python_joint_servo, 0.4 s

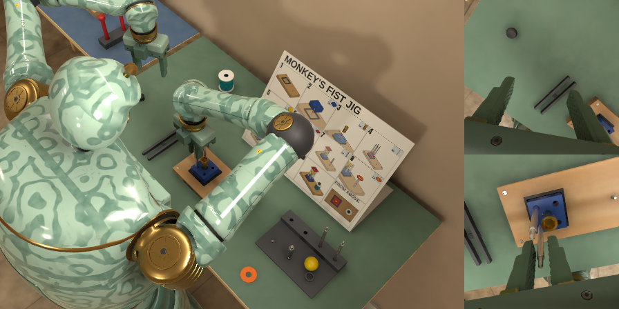R joints 113 3 -108 109 125 -82 125, 339 38 123, -1 0 -100, 0 -100 0, 17. L joints 131 63 -119 122 -108 101 -128, 398 294 198, 0 1 -100, 48 -88 0, 66. Torso joints 333. Base. Camera -83 -549 1158, 39 41 -83, 73 -68 1
right.servo_j([1.975, 0.057, -1.888, 1.908, 2.173, -1.425, 2.179])
right.gripper.move(0.017)
left.servo_j([2.286, 1.107, -2.080, 2.134, -1.892, 1.768, -2.242])
left.gripper.move(0.066)
torso.move(0.333)
base.move(0.000, 0.000, 0.000)

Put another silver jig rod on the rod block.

right.servo_j([1.993, 0.055, -1.879, 1.907, 2.196, -1.433, 2.179])
